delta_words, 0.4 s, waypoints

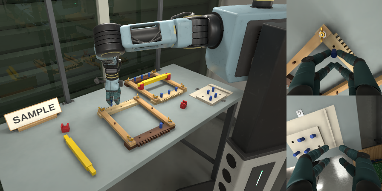R 514 533 1125, -1 100 0, 91 0 42, 24, tips 19 -20 131, 19 20 131, -19 20 131, -19 -20 131. L -144 571 915, 1 100 0, 12 0 99, 9, tips 19 12 131, 19 -13 131, -19 -6 130, -19 6 130. Base. Camera 641, 0 50 86, 100 -1 0

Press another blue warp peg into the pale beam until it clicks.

R right 0 close 1t500499500i500500500m500500500r500500500 L left 1 down 17 near 1 tipaway 0 close 9t500495498i500508497m500506497r500494497 B500500500
